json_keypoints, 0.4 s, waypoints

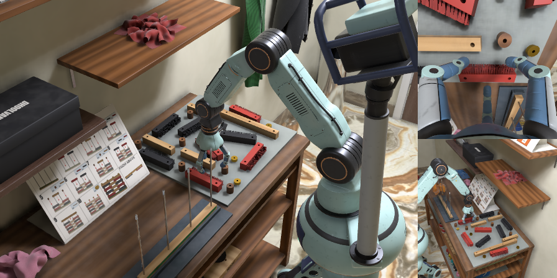R 393 -223 78, 1 0 -100, -53 85 0, 74, tips 0 -45 146, 39 22 147, -39 22 147. Base. Camera 220 1181 1289, 10 -78 -61, -99 -12 -1
{"arm": {"points": [391.8, -223.6, 198.0, 417.5, -263.3, 78.1, 367.8, -183.6, 77.8], "thumb": [0.0, -44.9, 146.4], "index": [39.0, 22.4, 146.7], "middle": [-39.0, 22.4, 146.7]}, "base": [0.0, 0.0, 0.000]}

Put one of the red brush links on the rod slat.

{"arm": {"points": [402.0, -205.0, 173.1, 427.8, -245.0, 53.3, 377.8, -164.9, 53.0], "thumb": [0.0, -45.2, 146.5], "index": [39.4, 22.5, 146.7], "middle": [-39.4, 22.5, 146.7]}}
